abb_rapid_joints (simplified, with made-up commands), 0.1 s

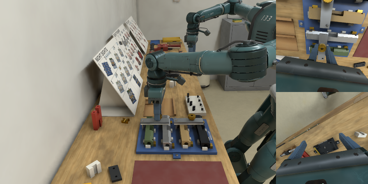R joints 116 71 -119 117 -85 83 -129, 391 -330 123, 0 0 -100, 15 99 0, 110. L joints 91 52 -100 89 -90 81 -143, 506 299 70, 0 0 -100, 1 100 0, 26. Torso joints 413. Base. Camera 387 1065 510, 22 -89 -41, -98 -21 -6
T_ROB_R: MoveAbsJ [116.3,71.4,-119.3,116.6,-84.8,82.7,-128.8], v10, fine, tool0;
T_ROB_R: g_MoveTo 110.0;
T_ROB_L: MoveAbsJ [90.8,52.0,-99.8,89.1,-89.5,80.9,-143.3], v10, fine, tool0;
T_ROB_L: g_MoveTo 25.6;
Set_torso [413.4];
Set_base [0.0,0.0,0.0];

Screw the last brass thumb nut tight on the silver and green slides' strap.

T_ROB_R: MoveAbsJ [114.8,71.7,-117.3,116.6,-85.0,83.5,-128.8], v80, fine, tool0;
T_ROB_L: MoveAbsJ [91.2,52.0,-100.1,89.4,-89.3,80.9,-143.6], v30, fine, tool0;
T_ROB_L: g_MoveTo 0.1;
Set_torso [412.1];
Set_base [0.0,0.2,0.0];
